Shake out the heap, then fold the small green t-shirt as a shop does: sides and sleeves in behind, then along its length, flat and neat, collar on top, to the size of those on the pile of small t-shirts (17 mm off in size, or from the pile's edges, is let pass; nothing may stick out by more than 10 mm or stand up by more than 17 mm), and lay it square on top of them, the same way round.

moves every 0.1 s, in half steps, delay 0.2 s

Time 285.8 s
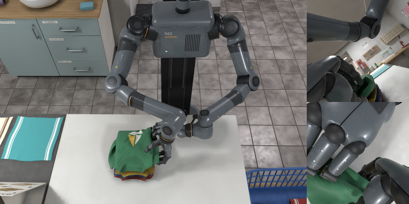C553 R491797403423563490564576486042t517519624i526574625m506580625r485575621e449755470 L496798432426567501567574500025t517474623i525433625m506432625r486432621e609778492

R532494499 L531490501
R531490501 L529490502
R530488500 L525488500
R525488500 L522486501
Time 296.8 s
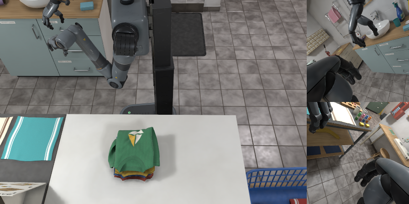C553 R350761592507599515416513448052t517513624i527581625m506581624r484581621e407753667 L366765540486597517573522435052t517487623i527419625m506419625r484419621e441794515

B499500513
B499500522
R495502497 B500500530
L497502496 B500500537
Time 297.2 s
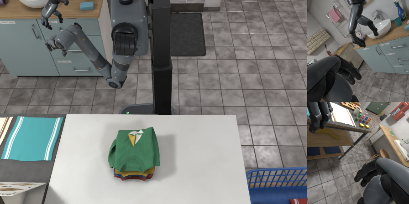C553 R350760590506599515416513447052t517513624i527581625m506581624r484581621e404753666 L367764539485597517574523436052t517487623i527419625m506419625r484419621e440794514

B500500543
B500500548
B500500554
R499500497 L501500498 B500500559
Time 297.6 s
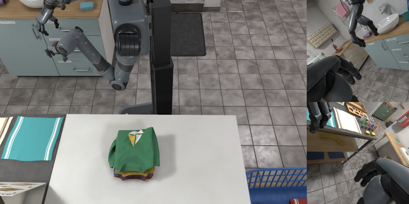C553 R346760576504599515422513438052t517513624i527581625m506581624r484581621e393753658 L369764528484597515580522444052t517487623i527419625m506419625r484419621e446794511

B500500564
B500500569
B500500573
B500500577
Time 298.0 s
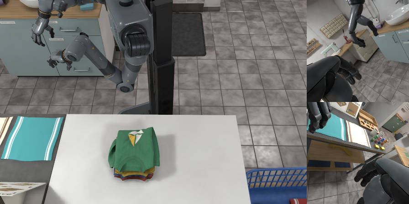C553 R346760554501599516434513426052t517513624i527581625m506581624r484581621e377753642 L377764510481597512589522459052t517487623i527419625m506419625r484419621e455794507

B500500580
L501500498500498500500 B500500582
R501500498 B500500584
B500500584
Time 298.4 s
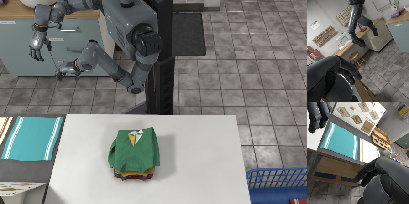C553 R351760525498599516453513413052t517513624i527581625m506581624r484581621e361753619 L391764490479597508595522481052t517487623i527419625m506419625r484419621e467794505

B500500585
B500500584
B500500583
B500500581
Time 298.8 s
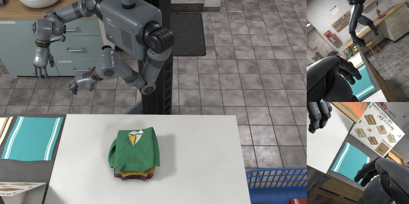C553 R364760496494599515477513404052t517513624i527581625m506581624r484581621e350753589 L412764471477597502597522506052t517487623i527419625m506419625r484419621e482794505

B500500578
B500500575
B500500571
L499500502 B500500568
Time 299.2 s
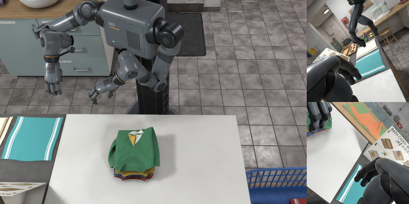C553 R383760471491599513501513401052t517513624i527581625m506581624r484581621e347753558 L435764459478597496593522530052t517487623i527419625m506419625r484419621e495794510

B500500563
R499500502 B500500557
B500500550
B500500544
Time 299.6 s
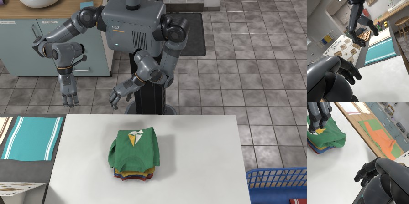C553 R403760455488599511521513403052t517513624i527581625m506581624r484581621e350753532 L457764454479597492585522548052t517487623i527419625m506419625r484419621e505794516

L497498501 B500500538
B500500532
R499500502 L498500499500502500500 B500500524
B500500517
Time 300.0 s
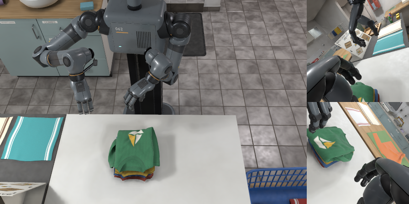C553 R418760446487599509535513407052t517513624i527581625m506581624r484581621e355753516 L472764453480597489577522559052t517487623i527419625m506419625r484419621e511794520

R497498501 L497500501 B500500509
B503500503
R497500501 B513500500
B525500499
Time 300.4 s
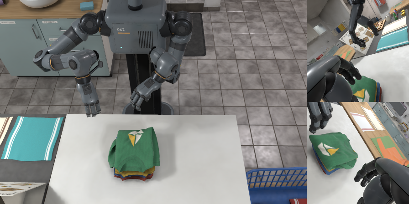C553 R425760444486599508540513409052t517513624i527581625m506581624r484581621e358753510 L478764453481597488574522563052t517487623i527419625m506419625r484419621e513794523

B530500499
B523500500
hold
hold
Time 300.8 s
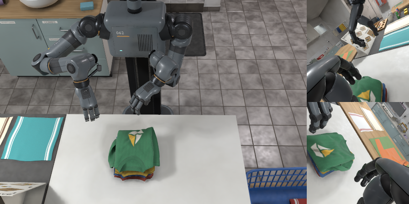C553 R424760435486599508540513409052t517513624i527581625m506581624r484581621e357753501 L477764445481597488574523563052t517487623i527419625m506419625r484419621e513794514

hold
hold
L501502494
hold
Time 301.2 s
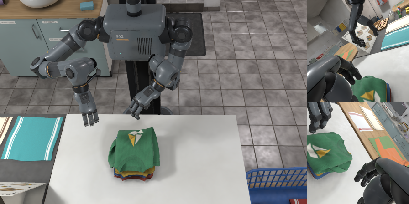C553 R424760433486599508540513409052t517513624i527581625m506581624r484581621e357753498 L477764443481597488574523563052t517487623i527419625m506419625r484419621e513794511

hold
hold
hold
hold
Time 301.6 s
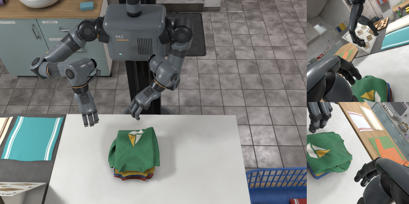C553 R424761432486599508540513409052t517513624i527581625m506581624r484581621e357753499 L477765441481597488574522563052t517487623i527419625m506419625r484419621e513794511

R498502495500498500500t500501500r500498500 L503502495t500496500i500504500m500504500r500504500
R498504492499496497500t500508500i500496500m500498500 L504502493500502500500t500490500i500505500m500503500e511502497
R498504495497494496500t500502500i500498500 L506500497499504502500t500497500i500502500m500502500r500502500e514502494
R497502496497494496500t500508499i500496500m500497500r500499500 L507498499t500492499i500504499m500503499r500501500e514502496
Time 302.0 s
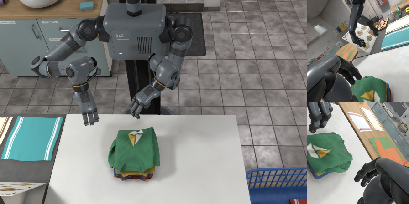C553 R424760432486599508540513409052t517513624i527581625m506581624r484581621e357753499 L477764442481597488574522563051t517487623i527420625m506419625r484420621e513794511

R496504495497492496500t500498500i500500501m500499500 L509500496499502502500t500502500i500501500m500501500e516500495
R498506492497490496500i500501500 L508500493499504502500m500501500e519500494
R497508489497490496500i500501500 L508502493499506502500e522502493
R497508489496490495500 L511502492497504501500i500499500e523502494
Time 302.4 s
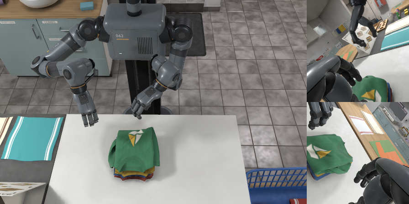C553 R423761431489599505545510411043t517519623i526577625m506579624r485579621e357754501 L479764441480597488575524561040t517480623i526424624m506423624r485423621e516794510

R496508491496490495500 L512502490496504503500e522500496
R496506491496488495500 L514500491498506504500e522500496
R497510489495486493500 L514502491499506502500e523500494
R496512486495486493500 L515504490499506502500e523500494
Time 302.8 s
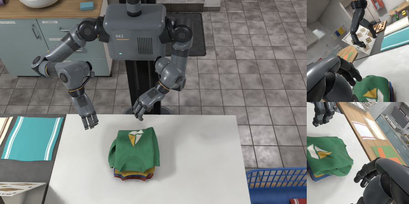C553 R423763429491600502552506415047t517515624i526579625m506579624r485579621e356756503 L481765439478597487577526558044t517483624i526423625m506423624r485423621e521795509

R496514486495486493500 L514504487498506504500e524500497
R496512486495484493500 L516504488496508503500e524498497
R496514486495484493500 L516504488496508503500e524498497
R496514486494484494500 L516506488498506504500e526498498
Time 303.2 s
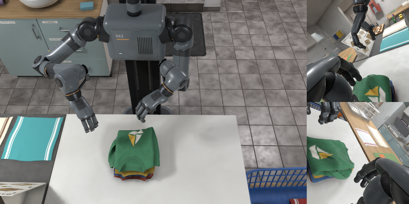C553 R422765426497600497561500421047t517515624i526579625m506579624r485579621e356758506 L484765437475596487580528554044t517483624i526423625m506423624r485423621e526794508

R496516486494484494500 L516506486498506504500e526498498
R496514486495484493500 L516506486498508504500e524498497
R498516487495484493500 L514508487498508504500e524498497
R498516487495484493500 L514506487496506503500e526496498
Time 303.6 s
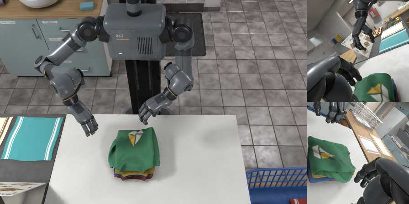C553 R421768422502600492570493429047t517515624i526579625m506579624r485579621e357761509 L487767434473595486582530549044t517483624i526423625m506423624r485423621e532794507

R499516486495484493500 L516506486496506503500e526496498
R499516486495484493500 L516508486498508504500e524494497
R499518486493484492500 L514510487498508504500e524494497
R498518487493484492500 L515508485498506504500e524494497
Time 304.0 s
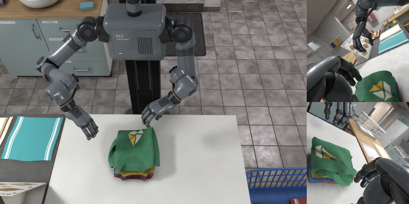C553 R421772419508599489578487439047t517515624i526579625m506579624r485579621e358763509 L490768431470594486584533544044t517483624i526423625m506423624r485423621e537793506

R498518487495484493500 L515508485496506503500
R498518487495484493500 L515508485496506503500
R498518487495484493500 L515508485499508502500
R498518487495484493500 L513510484498508504500
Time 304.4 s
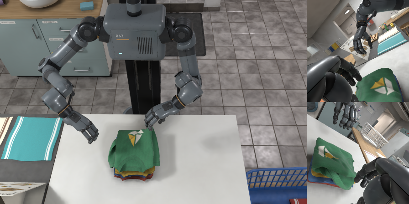C553 R420776416516598486584479450047t517515624i526579625m506579624r485579621e359765509 L493770428467593486585536538044t517483624i526423625m506423624r485423621e542792506

R499518486495484493500 L513510484497508505500
R499520486496486491500 L515512485498510508500
R499520486498486487500 L516512483498512508500
R500522487498486487500 L515514485500512509500
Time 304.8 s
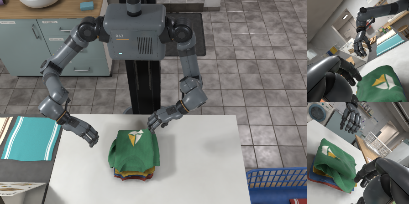C553 R420780413523596484588473461047t517515624i526579625m506579624r485579621e362767508 L496772424464592487586539532044t517483624i526423625m506423624r485423621e543791504

R500522487497488489500 L516518483500512509500
R500522487497488489500 L514518482497512510500
R500522487496486486500 L514518482497510510500
R500524487496486486500 L514522482499510511500
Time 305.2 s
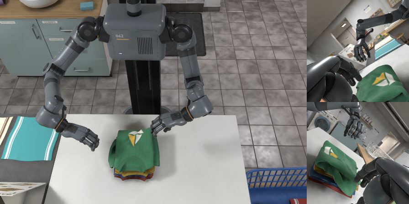C553 R421785410533593485589464471047t517515624i526579625m506579624r485579621e365770505 L499775421456589489586545524044t517483624i526423625m506423624r485423621e543791502

R500526487497486489500 L514524482499512511500
R502526488497486489500 L514524482498512508500
R503526486497486489500 L514524482498510508500
R502524488498488490500 L513524484498510508500
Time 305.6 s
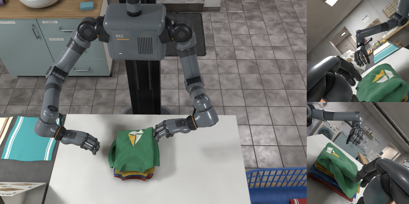C553 R421790407543589486587455482047t517515624i526579625m506579624r485579621e369771501 L502780417449585492584552516044t517483624i526423625m506423624r485423621e543790500

R503522490498488490500 L513522484498510508500
R501522489498490492500 L511520483499508506500
R501520489498490492500 L510520485499508506500
R503518490498490492500 L509520487499508506500
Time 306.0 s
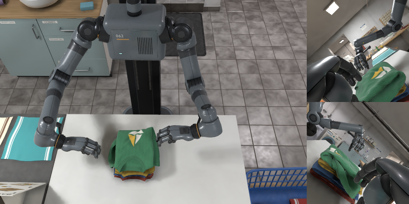C553 R422795404551585489585448491047t517515624i526579625m506579624r485579621e374772496 L505785414443582495581557508044t517483624i526423625m506423624r485423621e544788497

R504518493498492492500 L508518489499506506500
R502516492498494495500 L507516490499506506500
R501514494498494495500 L506514492500506504500
R503512495498494495500 L505512491499504502500e511490488
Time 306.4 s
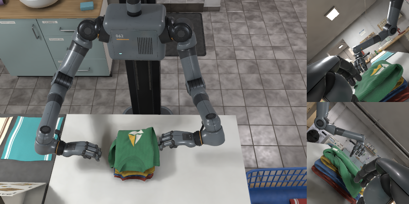C553 R423800402557581491582442498047t517515624i526579625m506579624r485579621e378771491 L506789411439579498579561503044t517483624i526423625m506423624r485423621e544786493

R503510495500494496500 L505510491499504502500e518490492
R502508496499496497500 L506510494498504504500e517490493
hold
L502500501500500500500
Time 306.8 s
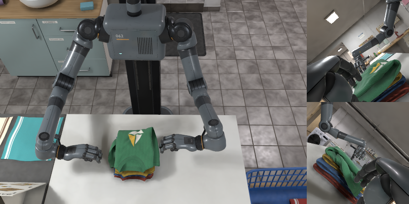C553 R423802401561579493579439502047t517515624i526579625m506579624r485579621e381770487 L507792409437577500577563500044t517483624i526423625m506423624r485423621e546784490

R500500500500500500500
hold
R500500500
Rt500497500i500502500m500502500r500502500
